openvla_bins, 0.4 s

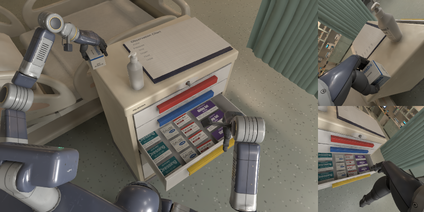R 236 98 825, 1 62 78, 19 -77 61, 96, tips 15 -12 123, 21 106 124, 4 106 125, -13 107 122, -28 104 102. L -281 -221 1021, -5 48 88, -92 31 -22, 62, tips 16 -10 124, 21 -95 127, 4 -79 125, -12 -83 122, -28 -87 109. Camera 1165, -2 -62 -78

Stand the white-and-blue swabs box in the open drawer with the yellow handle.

128 128 128 128 128 128 255 128 128 128 128 128 128 128 128 128 128 128 128 128 128 128 127 129 127 128 128 128 126 127 128 128 128 128 128 128 128 128 128 128 128 128 128 128
